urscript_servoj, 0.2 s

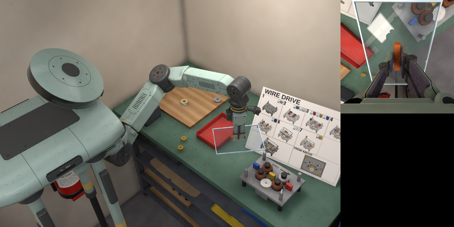R joints -16 115 79 90 65 100 -41, 647 -284 220, 0 0 -100, -61 -79 0, 13. Torso joints 615. Camera -168 -1031 1335, 42 62 -66, 77 -63 -10
servoj([-0.2769, 2.0003, 1.3788, 1.5753, 1.1353, 1.7423, -0.7228])
rq_move(227)
set_torso([0.615])

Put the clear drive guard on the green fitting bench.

servoj([-0.3462, 1.9751, 1.4177, 1.6839, 1.1523, 1.6648, -0.8984])
rq_move(255)
